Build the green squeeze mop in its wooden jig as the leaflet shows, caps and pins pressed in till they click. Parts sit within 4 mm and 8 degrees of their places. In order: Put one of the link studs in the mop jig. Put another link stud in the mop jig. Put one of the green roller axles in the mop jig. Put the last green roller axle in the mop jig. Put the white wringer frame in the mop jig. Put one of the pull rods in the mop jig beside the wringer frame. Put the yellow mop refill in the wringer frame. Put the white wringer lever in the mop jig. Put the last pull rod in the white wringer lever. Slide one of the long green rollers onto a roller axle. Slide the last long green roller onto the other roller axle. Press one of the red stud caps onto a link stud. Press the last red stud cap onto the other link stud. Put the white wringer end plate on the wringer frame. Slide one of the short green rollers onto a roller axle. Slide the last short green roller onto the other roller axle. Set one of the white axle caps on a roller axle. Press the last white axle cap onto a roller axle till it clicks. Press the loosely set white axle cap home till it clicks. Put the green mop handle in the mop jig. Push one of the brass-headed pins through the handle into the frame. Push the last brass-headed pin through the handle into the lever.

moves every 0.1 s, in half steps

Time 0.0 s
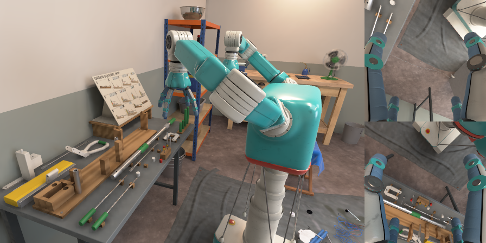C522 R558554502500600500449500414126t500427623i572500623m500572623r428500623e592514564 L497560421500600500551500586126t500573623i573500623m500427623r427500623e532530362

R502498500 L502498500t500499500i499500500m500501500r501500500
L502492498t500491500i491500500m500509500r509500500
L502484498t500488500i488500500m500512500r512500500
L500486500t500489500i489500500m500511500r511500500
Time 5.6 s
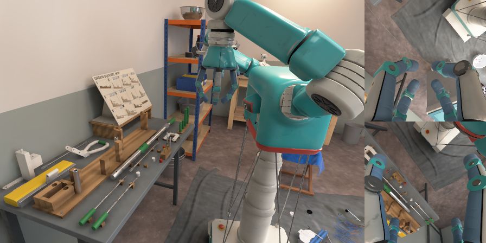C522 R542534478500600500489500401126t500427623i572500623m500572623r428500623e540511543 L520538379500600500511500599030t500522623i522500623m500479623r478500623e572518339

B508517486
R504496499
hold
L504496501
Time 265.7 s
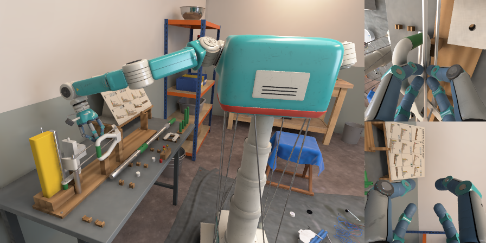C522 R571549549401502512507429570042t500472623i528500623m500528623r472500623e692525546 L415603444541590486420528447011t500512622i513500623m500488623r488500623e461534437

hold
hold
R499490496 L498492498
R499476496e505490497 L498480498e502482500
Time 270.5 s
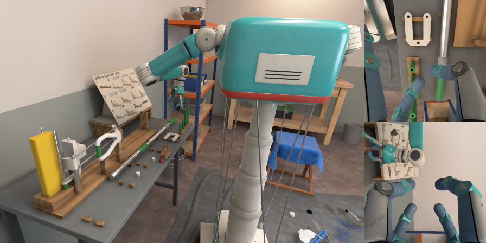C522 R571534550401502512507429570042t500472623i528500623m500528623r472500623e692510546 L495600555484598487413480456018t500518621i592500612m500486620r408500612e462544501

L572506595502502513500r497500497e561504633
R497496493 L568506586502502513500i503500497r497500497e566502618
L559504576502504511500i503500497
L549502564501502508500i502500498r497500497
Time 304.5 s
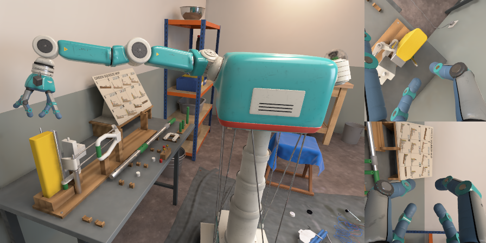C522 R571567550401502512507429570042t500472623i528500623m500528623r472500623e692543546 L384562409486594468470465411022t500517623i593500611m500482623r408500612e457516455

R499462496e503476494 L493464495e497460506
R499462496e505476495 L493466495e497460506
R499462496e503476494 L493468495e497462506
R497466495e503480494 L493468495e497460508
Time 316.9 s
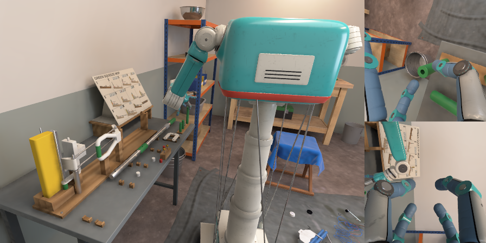C522 R571538550401502512507429570042t500472623i528500623m500528623r472500623e693515545 L514616594535584543565512425032t500522623i593500611m500477623r408500612e493572498

L507512505
L502502500
hold
hold
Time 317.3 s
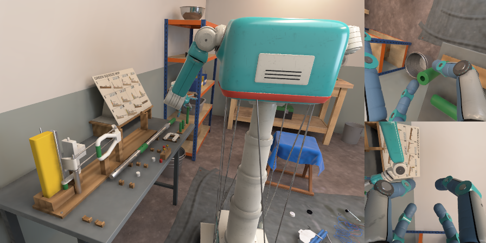C522 R571538550401502512507429570042t500472623i528500623m500528623r472500623e693515545 L515618596535584543564512424032t500522623i593500611m500477623r408500612e494572499

hold
hold
hold
hold
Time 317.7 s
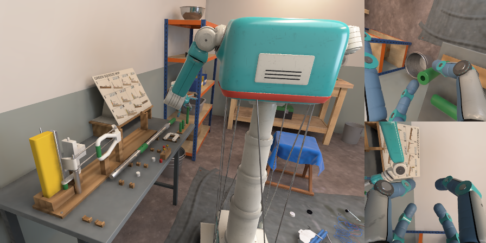C522 R571538550401502512507429570042t500472623i528500623m500528623r472500623e693515545 L515618596535584543565512425032t500522623i593500611m500477623r408500612e494572499

hold
Lt500494500m500505500
hold
Lt500494500m500505500
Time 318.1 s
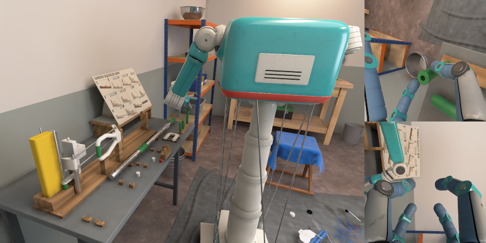C522 R571538550401502512507429570042t500472623i528500623m500528623r472500623e693515545 L515618596535584543565512425025t500518623i593500611m500480623r408500612e494572499

Lt500494500m500506500
Lt500494500m500505500
Lt500494500m500506500
Lm500504500
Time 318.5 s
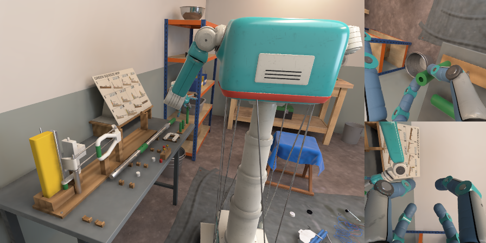C522 R571538550401502512507429570042t500472623i528500623m500528623r472500623e693515545 L515618596535584543565512425015t500513624i594500611m500484624r408500612e494572499

Lt500496498i502500498m500507497r497500497
Lt500496497i499500500m500508495r499500499
Lt500494497i498500501m500511495r501500500
Lt500493497i498500501m500509496r501500501
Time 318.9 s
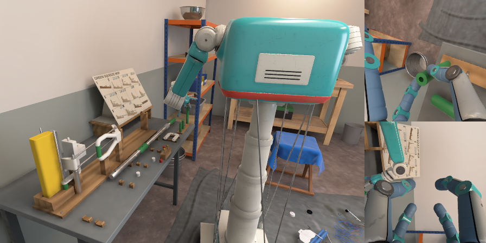C522 R571538550401502512507429570042t500472623i528500623m500528623r472500623e693515545 L515618596535584543565512425013t500512624i591500613m500486623r409500613e494572499

hold
hold
L500472498i502500498
L497444495
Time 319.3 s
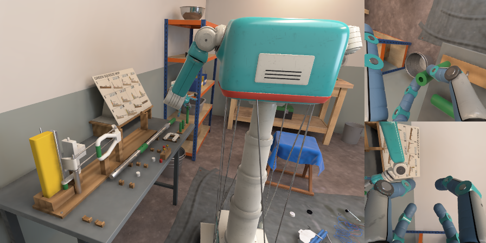C522 R571538550401502512507429570042t500472623i528500623m500528623r472500623e693515545 L515616596535584543565512425013t500512624i587500616m500485624r410500614e493572499

L483426491500494500500
L467422482498486500500r501500501
L442434473500476500500
L421450463500468500500
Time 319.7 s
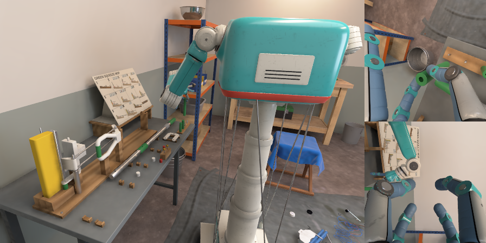C522 R571538550401502512507429570042t500472623i528500623m500528623r472500623e693515545 L507601593529584546572512432013t500511624i586500617m500485624r410500614e488570496

L410456459500464500500
L410456457500462500500
L413456453500462500500
L416456450500464500500
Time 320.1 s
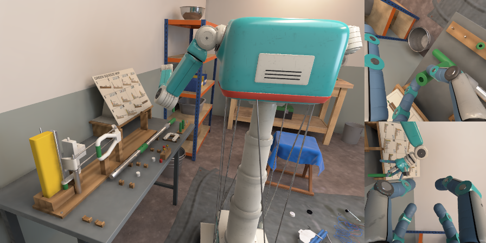C522 R571538550401502512507429570042t500472623i528500623m500528623r472500623e693515545 L488592584515584552589512455013t500511624i586500617m500485624r410500614e484568486

L418456446500464500500
L419456442500464500500
L419456440500464500500
L422454439500464500500
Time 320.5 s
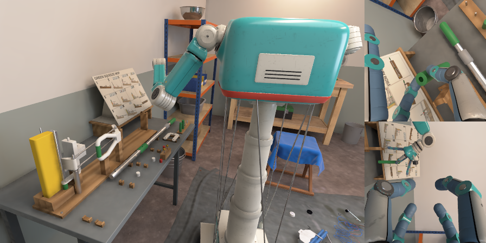C522 R571538550401502512507429570042t500472623i528500623m500528623r472500623e693515545 L469583572500584554597512481013t500511624i586500617m500485624r410500614e480566477

L424456437502464502500
L426458436502464502500
L427458432500466500500
L429458430500468500500
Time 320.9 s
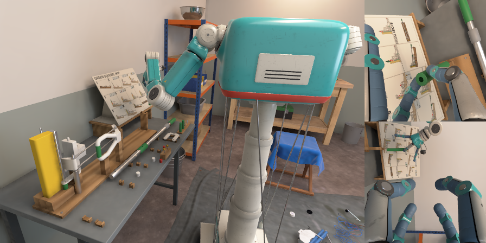C522 R571538550401502512507429570042t500472623i528500623m500528623r472500623e693515545 L452573558484584552599513508013t500511624i586500617m500485624r410500614e479564469

L432458427500468500500
L433460423500468500500
L435460423500468500500
L437462421500470500500
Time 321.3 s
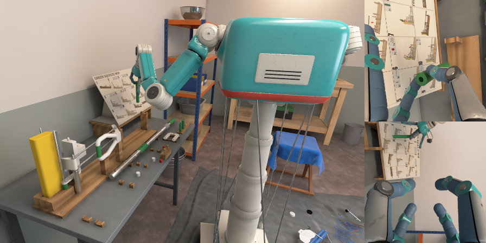C522 R571538550401502512507429570042t500472623i528500623m500528623r472500623e693515545 L437565542472584547594514532013t500511624i586500617m500485624r410500614e477561461

L438464417500472502500
L440466416500474502500
L443466414500474500500
L445466413500476500500
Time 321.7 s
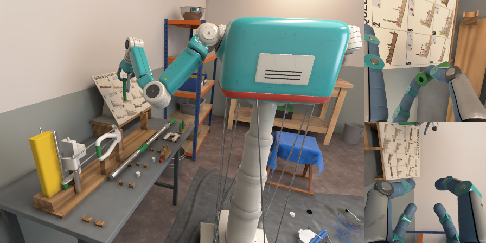C522 R571538550401502512507429570042t500472623i528500623m500528623r472500623e693515545 L424557524462583540585514550013t500511624i586500617m500485624r410500614e476557454

L447468411500478502500
L450470409500480502500
L452472406500480500500
L455472404500482500500
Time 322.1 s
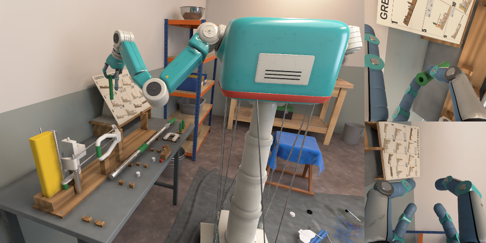C522 R571538550401502512507429570042t500472623i528500623m500528623r472500623e693515545 L413551504456583534576515563013t500511624i586500617m500485624r410500614e476553446

L459472403500482502500
L462474399500482502500
L466478398500484500500
L470480399500486500500
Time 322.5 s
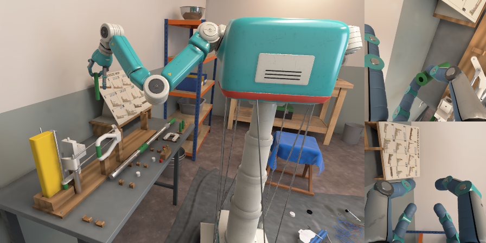C522 R571538550401502512507429570042t500472623i528500623m500528623r472500623e693515545 L405545482451583528567515573013t500511624i586500617m500485624r410500614e477548439

L471480395498486502500
L473480393498486502500
L477482394500486500500
L481484393500486500500
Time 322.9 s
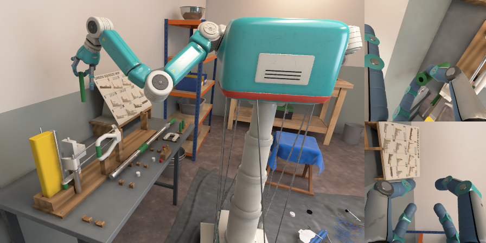C522 R571538550401502512507429570042t500472623i528500623m500528623r472500623e693515545 L399541459448583522559516579013t500511624i586500617m500485624r410500614e480543431

L485486394500488502500
L489486392500488502500
L496488391498488500500
L498490392498488500500
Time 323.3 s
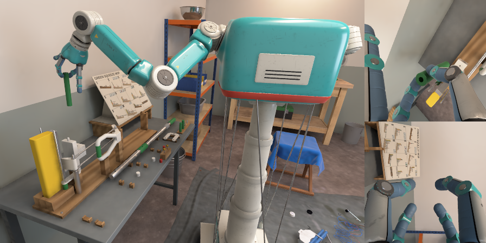C522 R571538550401502512507429570042t500472623i528500623m500528623r472500623e693515545 L398538436446583517552516584013t500511624i586500617m500485624r410500614e483538424

L501492394500488502500
L502494399500490502500
L504494409500492500500
L504494425500494500500
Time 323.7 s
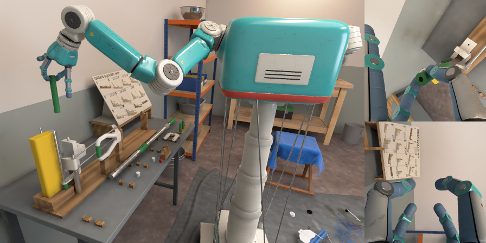C522 R571538550401502512507429570042t500472623i528500623m500528623r472500623e693515545 L398537415445582513545516588013t500511624i586500617m500485624r410500614e487533418

L501496441498494500500
L500498455498496500500
L500498476
L500498490500498500500
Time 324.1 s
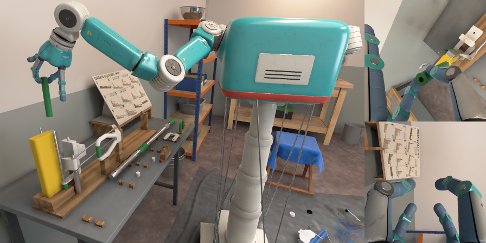C522 R571538550401502512507429570042t500472623i528500623m500528623r472500623e693515545 L399536405444582511543517589013t500511624i586500617m500485624r410500614e488530416

hold
hold
hold
hold
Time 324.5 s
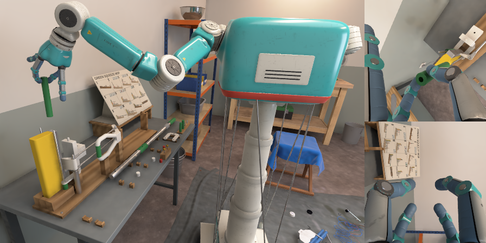C522 R571538550401502512507429570042t500472623i528500623m500528623r472500623e693515545 L399536405444582511542517589013t500511624i586500617m500485624r410500614e488530416

L496500497
L496502497
hold
hold
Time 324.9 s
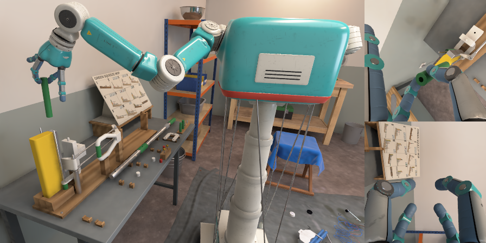C522 R571538550401502512507429570042t500472623i528500623m500528623r472500623e693515545 L399536405444582511542517589013t500511624i586500617m500485624r410500614e488530416

hold
L499510494
L499524492502500498500
L499530492505500497500
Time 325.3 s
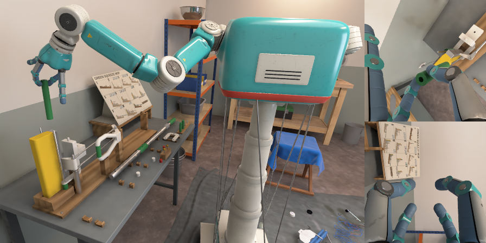C522 R571538550401502512507429570042t500472623i528500623m500528623r472500623e693515545 L399539405445583511542516589013t500511624i586500617m500485624r410500614e488531416

L499530492505500497500
L499526494503500496500
L501520494
L499512496500500498500
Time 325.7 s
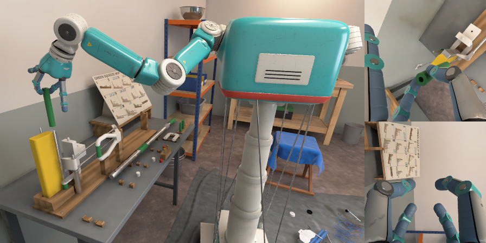C522 R571538550401502512507429570042t500472623i528500623m500528623r472500623e693515545 L400545404446583513543513589013t500511624i586500617m500485624r410500614e489533417

hold
hold
hold
hold
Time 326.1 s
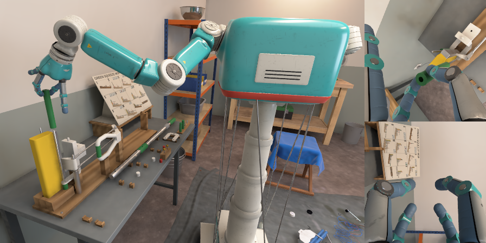C522 R571538550401502512507429570042t500472623i528500623m500528623r472500623e693515545 L399545404447584513543513589013t500511624i586500616m500485624r410500614e489533417

L499498496
L499502496
L499508496
L499510496
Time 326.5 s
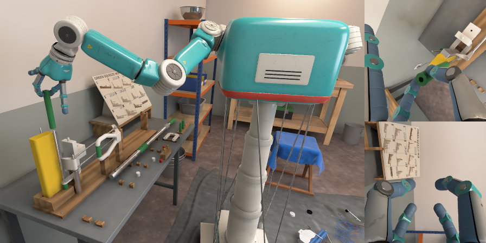C522 R571538550401502512507429570042t500472623i528500623m500528623r472500623e693515545 L400546404447584513543513589013t500511624i587500616m500485624r410500614e489533417

L499510496
L498510498
L498512498
L498510498
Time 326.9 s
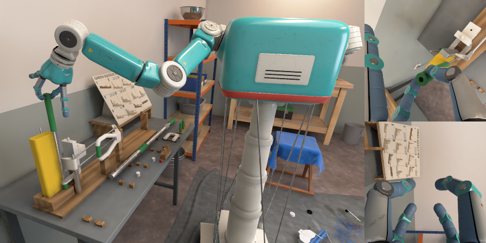C522 R571538550401502512507429570042t500472623i528500623m500528623r472500623e693515545 L400549404447584513543513589013t500511624i587500616m500485624r410500614e489534417

L499508496
hold
hold
L498500498
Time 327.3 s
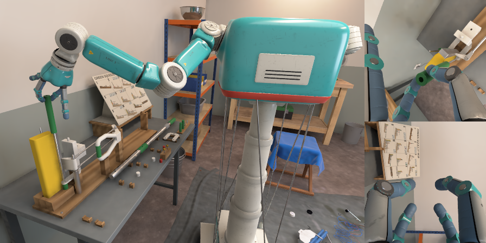C522 R571538550401502512507429570042t500472623i528500623m500528623r472500623e693515545 L400550404447584513543513589013t500511624i587500616m500485624r410500614e490535418

hold
L498506498
L498520498
L499538496
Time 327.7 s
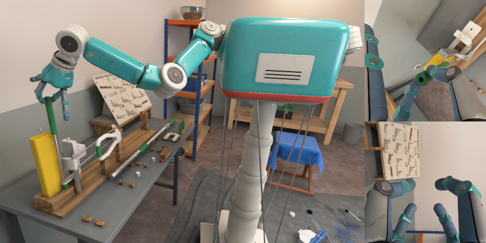C522 R571538550401502512507429570042t500472623i528500623m500528623r472500623e693515545 L400552404447584513543513589013t500511624i587500616m500485624r410500614e490536418

L499554496500498500500
L498564498500496500500
L498570498
L498572498500498500500
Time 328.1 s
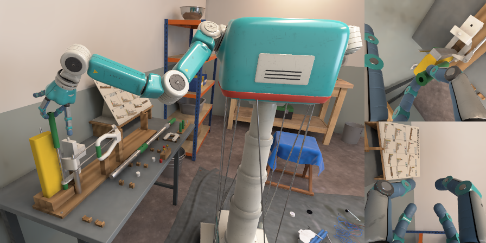C522 R571538550401502512507429570042t500472623i528500623m500528623r472500623e693515545 L400566404447584512541513590013t500511624i587500616m500485624r410500614e492542421

L498570498500498502500
L499570496498498502500
L499570496498498500500
L498566498500498500500
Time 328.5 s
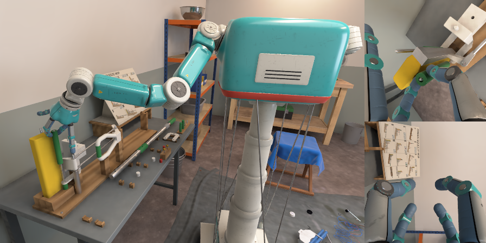C522 R571538550401502512507429570042t500472623i528500623m500528623r472500623e693515545 L400581404446584511540514590013t500511624i587500616m500485624r410500614e494548425

L498558498
L499546496
L498534498
L498522498
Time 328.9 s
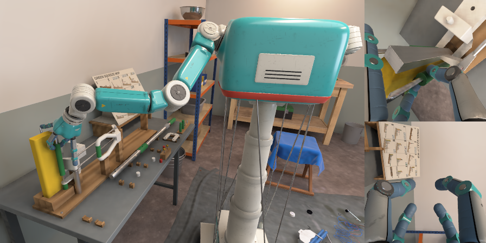C522 R571538550401502512507429570042t500472623i528500623m500528623r472500623e693515545 L400592404446583511540514591013t500511624i587500616m500485624r410500614e494551427

hold
L499502496
hold
hold
